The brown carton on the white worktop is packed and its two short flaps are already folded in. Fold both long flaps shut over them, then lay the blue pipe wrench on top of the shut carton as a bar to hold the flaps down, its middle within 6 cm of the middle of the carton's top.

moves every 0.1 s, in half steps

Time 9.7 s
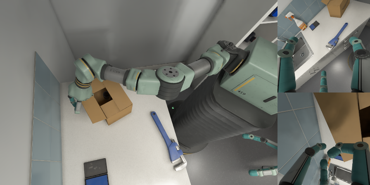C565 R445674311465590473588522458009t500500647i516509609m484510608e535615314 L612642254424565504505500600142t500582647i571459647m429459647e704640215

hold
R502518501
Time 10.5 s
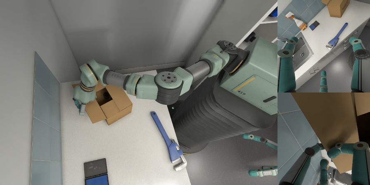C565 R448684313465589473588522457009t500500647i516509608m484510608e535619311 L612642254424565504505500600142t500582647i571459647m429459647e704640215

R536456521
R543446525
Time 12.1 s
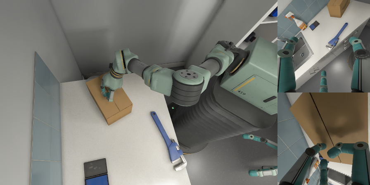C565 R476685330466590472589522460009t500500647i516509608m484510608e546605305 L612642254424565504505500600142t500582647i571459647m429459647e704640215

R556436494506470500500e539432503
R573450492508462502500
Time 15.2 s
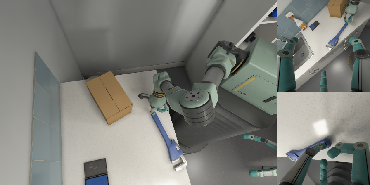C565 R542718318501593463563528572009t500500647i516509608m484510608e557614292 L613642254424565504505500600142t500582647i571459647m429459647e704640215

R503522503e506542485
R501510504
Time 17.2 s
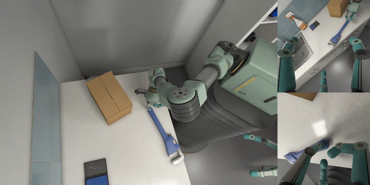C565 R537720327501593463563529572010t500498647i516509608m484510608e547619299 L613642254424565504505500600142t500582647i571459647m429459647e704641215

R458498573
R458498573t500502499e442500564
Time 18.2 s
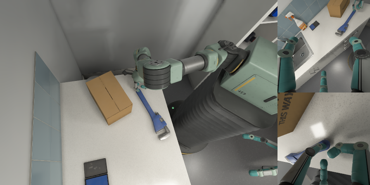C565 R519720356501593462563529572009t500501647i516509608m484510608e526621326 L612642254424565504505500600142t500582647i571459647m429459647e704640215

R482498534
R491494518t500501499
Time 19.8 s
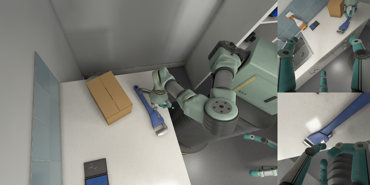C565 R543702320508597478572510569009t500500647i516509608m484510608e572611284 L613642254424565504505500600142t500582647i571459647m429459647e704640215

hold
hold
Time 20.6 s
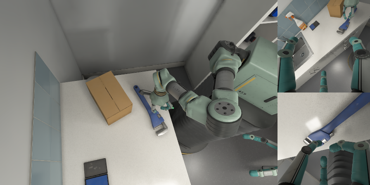C565 R543702320509597478572510569039t500476654i526515631m474515631e573611284 L613642254424565504505500600142t500582647i571459647m429459647e704640215

Rt500445494i545526516m455526516
Rt500464491m472516502
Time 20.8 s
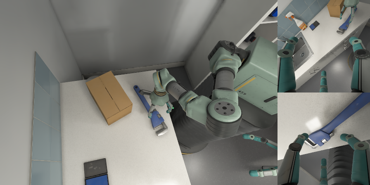C565 R543702320509597478572510569099t500443654i550529648m449529648e574611284 L613642254424565504505500600142t500582647i571459647m429459647e704640215

Rm487507498
Rm496502499
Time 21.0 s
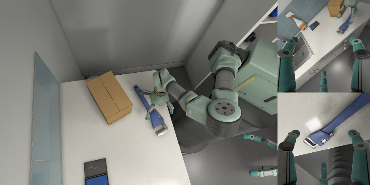C565 R543702320509597478572510569142t500420647i570540647m431540647e573611284 L613642254424565504505500600142t500582647i571459647m429459647e704640215

hold
R502508499504500501500t500509500i493496500m507496500
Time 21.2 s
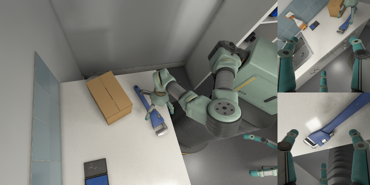C565 R543702320509597478572510569142t500419646i570541647m429541647e573611284 L613642254424565504505500600142t500582647i571459647m429459647e704640215

R505528491513500504500t500513500i490494499m510494500
R508546488517500507500t500511500m510495499
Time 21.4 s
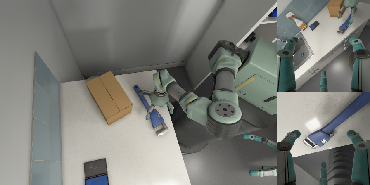C565 R544704319508598480572508569131t500427647i564537647m436537647e575613282 L613642254424565504505500600142t500582647i571459647m429459647e704640215

R508558486515500506500t500501501i498499501m503498501e554574466
R507558492509500505500t500512502i483490503m517490503e531566478
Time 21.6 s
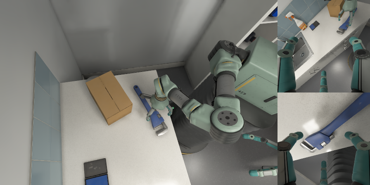C565 R544709318506599485572506570124t500430647i561535647m440535647e580619279 L613642254424565504505500600142t500582647i571459647m429459647e704640215

R503556497t500499500i498499500m501499500e515556486
R499548502t500499498
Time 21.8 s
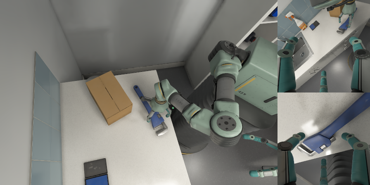C565 R545714317505599487572505570107t500436648i552530649m448530649e582624278 L613642254424565504505500600142t500582647i571459647m429459647e704640215

R499540504t500504499i494496499m507496499
R499530504t500519501i478487500m523487499
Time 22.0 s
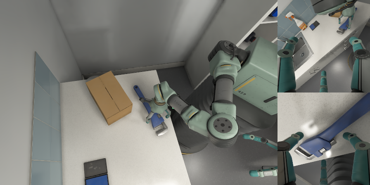C565 R544718317505599487571505570113t500434647i555532648m445532648e581628278 L613642254424565504505500600142t500582647i571459647m429459647e704640215

R499516502t500505500i498499499m502499499
R501508502t500501499i500500499m500500499
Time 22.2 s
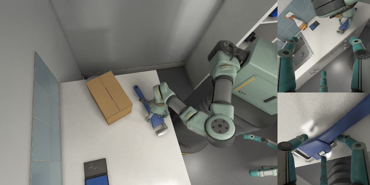C565 R544720317505599487571505570086t500444648i543525648m458525648e581630278 L613642254424565504505500600142t500582647i571459647m429459647e704640215

R501504502t500492499i497498499m498501499
Ri498499499m499500499
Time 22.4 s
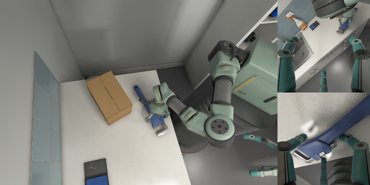C565 R544720317505599487572505570095t500440647i546527647m454527647e581630277 L613642254424565504505500600142t500582647i571459647m429459647e704640215

R499502502i497498500
R499502502i496498500m498501500
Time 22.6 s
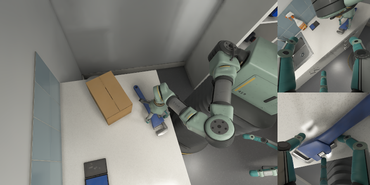C565 R544720317505599487572505570096t500437647i544525647m453527647e581631277 L613642254424565504505500600142t500582647i571459647m429459647e704640215

R499504502
Ri496498500
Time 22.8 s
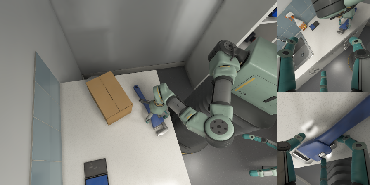C565 R544721317505599487572505570094t500437647i541524647m453527647e581631277 L613642254424565504505500600142t500582647i571459647m429459647e704640215

R501502502i496497500
R501502502i496497500
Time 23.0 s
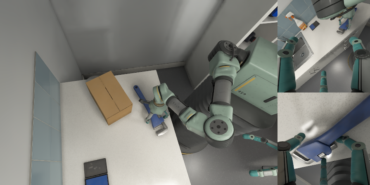C565 R544721317505599487571505570093t500437647i539523647m452527647e581631277 L613642254424565504505500600142t500582647i571459647m429459647e704640215

Ri495497500
Ri495497500
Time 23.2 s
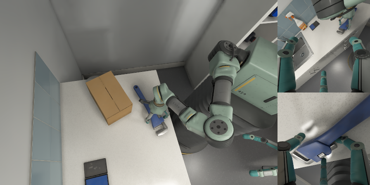C565 R544721317505599487572505570091t500437647i537521647m452527647e581631277 L613642254424565504505500600142t500582647i571459647m429459647e704640215

Ri495498500
R499500502500500500500i495498500
Rt500512500i491495498m509495500
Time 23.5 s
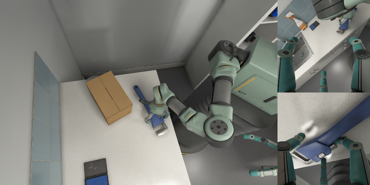C565 R544721317505599487572505570089t500437647i535520647m452527647e581632277 L613642254424565504505500600142t500582647i571459647m429459647e704640215

Rt500524499i479488493m522487497
Rt500534495i466481484m536480490
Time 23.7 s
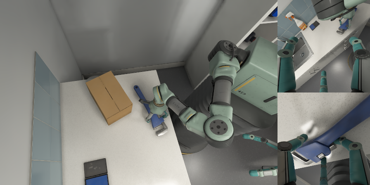C565 R544722318505599487571505570075t500446647i531518646m460523646e581632277 L613642254424565504505500600142t500582647i571459647m429459647e704640215

Rt500535492i463478478m536479485
R501496502i468477479m529478487
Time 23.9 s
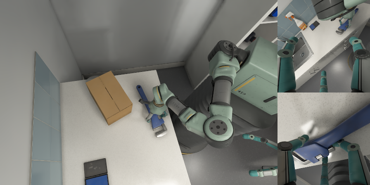C565 R544722317505599487571505570066t500447647i523519645m469524645e581632277 L613642254424565504505500600142t500582647i571459647m429459647e704640215

Rt500541489i469473478m528474485
Ri470472478m527473485
Rt500540489i471472478
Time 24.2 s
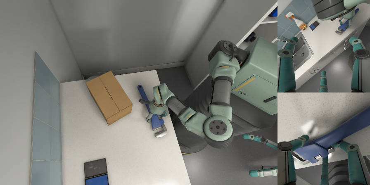C565 R544722317505599487572506570065t500447647i522519645m469524645e581632277 L613642254424565504505500600142t500582647i571459647m429459647e704640215

hold
Rt500539490i472471479m526473486
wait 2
R501494502i474471479m525473486
R501492502
hold
Ri475470480m524473487
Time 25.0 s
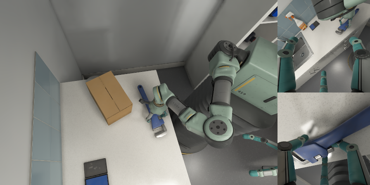C565 R544722317505599487572505570065t500446647i522518645m469522645e581632277 L613642254424565504505500600142t500582647i571459647m429459647e704640215

hold
hold
R501468502i476470480m522473487
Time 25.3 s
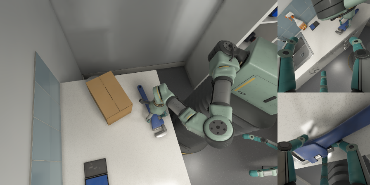C565 R544722317505599487572505570065t500445647i522517645m469522645e581632277 L613642254424565504505500600142t500582647i571459647m429459647e704640215

R499442504500502500500
R491416503499506502500
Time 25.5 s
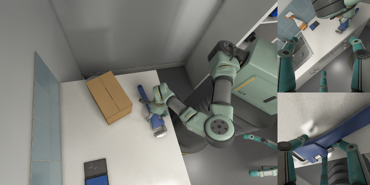C565 R544719317506599487572505570065t500445646i522517645m469522645e581629277 L612642254424565504505500600142t500582647i571459647m429459647e704640215

R481400507499512502500i477470480m521473488
R468386509499520502500e494410521
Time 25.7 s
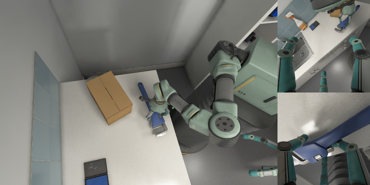C565 R543712318505599487573505568065t500445646i522517645m468521645e582623278 L613642254424565504505500600142t500582647i571459647m429459647e704640215

R455376512500528500500t500541490i478469481m520473489e490402526
R448370514500532500500e491402531
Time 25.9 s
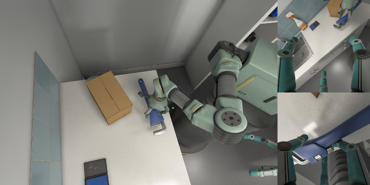C565 R540702318504599487578506562065t500445646i522516645m468521645e581615280 L613642254424565504505500600142t500582647i571459647m429459647e704640215

R444370515500534500500e490410533
R435374516500536500500i479469481m518473489e486422533
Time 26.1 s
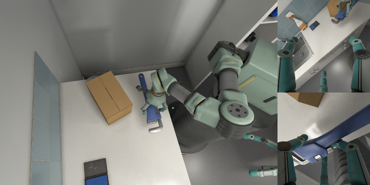C565 R536694319503599486582505557064t500444646i522516646m469521645e580607283 L613642254424565504505500600142t500582647i571459647m429459647e704640215

R426384518500540500500e475438534
R411402520500542500500e459462534
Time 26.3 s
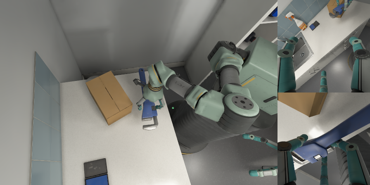C565 R529682320502599486589505545064t500444646i522515645m468521645e578601286 L613642254424565504505500600142t500582647i571459647m429459647e704640215

R400424523499546502500i481469482m517473490e443484531
R389448524501546502500e428506531
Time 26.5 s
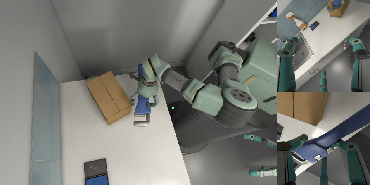C565 R521676322500599486594505533064t500444646i522515645m468520645e574598289 L613642254424565504505500600142t500582647i571459647m429459647e704641215

R383468524501548502500m516472489e418522532
R380482525499546502500e414538531
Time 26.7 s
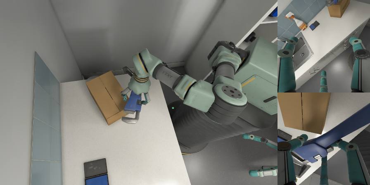C565 R511673324498599487598505520065t500444646i522515645m468520645e567599292 L612642254424565504505500600142t500582647i571459647m429459647e704640215

R380492525499546502500e411546534
R389500524499540502500i482471483m516471489e417550534
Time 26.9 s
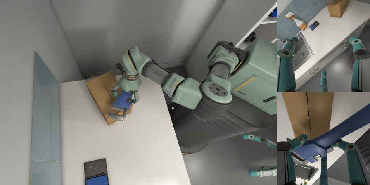C565 R501673326496599487600504507064t500443646i522515645m468520645e560603295 L612642254424565504505500600142t500582647i571459647m429459647e704640215

R400510521499534502500e426552532
R423520515499526502500e440552526
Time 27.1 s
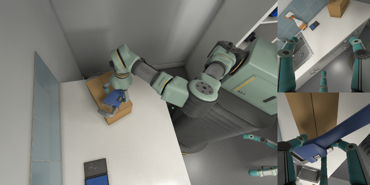C565 R493673327496599487600504498065t500443646i522515645m468519645e553607298 L612642254424565504505500600142t500582647i571459647m429459647e704640215

R444524513501518502500e457546519
R471516508
